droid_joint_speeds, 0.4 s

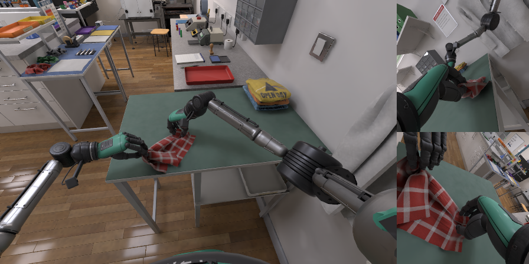R joints 50 16 -51 70 57 -59 -21, 563 5 924, 1 1 -100, 56 83 1, 26, tips 15 27 124, 21 67 125, 4 68 125, -13 68 122, -28 70 110. L joints 13 36 -16 87 116 -68 -86, 448 134 957, 14 -66 -74, -14 73 -67, 0, tips 16 -47 121, 22 -57 125, 4 -54 125, -13 -51 122, -27 -52 109. Torso joints 364. Base. Head -8 45. Camera 92 -11 1423, 68 -10 -73, -14 -99 0

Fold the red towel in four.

[0.05, -0.01, 0.01, 0.01, 0.00, -0.05, 0.03, 0.65, 0.000, 0.000, 0.000, 0.000, 0.000, 0.000, 0.000, 0.000, 0.000, 0.000, 0.000, 0.000, 0.000, 0.000, 0.000, 0.00, 0.00, 0.00, 0.00, 0.00, 0.00, 0.00, 1.00, 0.000, 0.000, 0.000, 0.000, 0.000, 0.000, 0.000, 0.000, 0.000, 0.000, 0.000, 0.000, 0.000, 0.000, 0.000, 0.000, 0.000, 0.000, 0.000, 0.00, 0.00]
